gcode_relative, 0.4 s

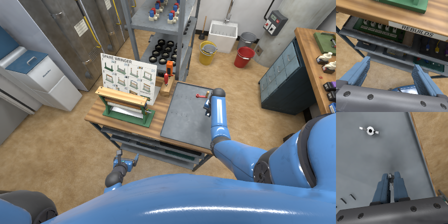R 526 -365 908, 0 -1 -100, -64 -77 0, 14. L 334 193 887, 66 -13 -74, -27 -96 -8, 94. Base. Camera 97 -11 1748, 50 -8 -86, -16 -99 0

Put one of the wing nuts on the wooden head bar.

T1 G91 G1 X19.4 Y46.5 Z57.6 A0.4 B2.3 C0.0 S0.2
